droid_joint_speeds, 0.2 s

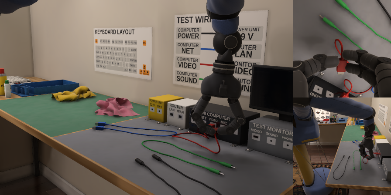R joints -12 108 -3 113 -68 14 14, 528 -655 66, -3 7 -100, -22 97 7, 8, tips 0 -17 157, 15 9 160, -15 18 160. Torso joints 655. Base. Camera -323 -850 345, 88 43 -20, 44 -90 1

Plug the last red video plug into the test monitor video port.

[0.26, -0.15, -0.24, -0.39, -0.08, 0.06, 0.86, 1.00, 0.000, 0.000, 0.000, 0.000, 0.000, 0.000, 0.000, 0.000, 0.000, -0.003, 0.000, 0.000, 0.00]
